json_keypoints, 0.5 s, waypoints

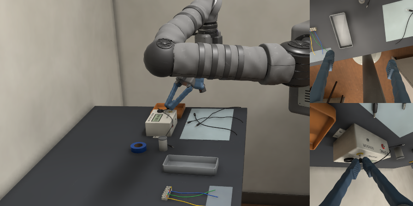R 677 68 910, 13 76 -64, -99 16 0, 5. L 361 207 1110, 0 0 -100, 14 -99 0, 124. Camera -469 1309 1534, 66 -67 -34, -73 -68 -7
{"right": {"points": [662.1, -22.9, 987.0, 689.8, 65.8, 910.0, 664.7, 70.0, 910.0]}, "left": {"points": [360.9, 206.6, 1230.3, 371.1, 135.3, 1110.3, 350.6, 277.9, 1110.3]}}

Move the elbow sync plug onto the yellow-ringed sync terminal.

{"right": {"points": [662.0, -22.9, 981.0, 687.1, 66.2, 904.0, 667.4, 69.5, 904.0]}, "left": {"points": [360.8, 206.5, 1230.4, 371.0, 135.2, 1110.4, 350.5, 277.7, 1110.4]}}
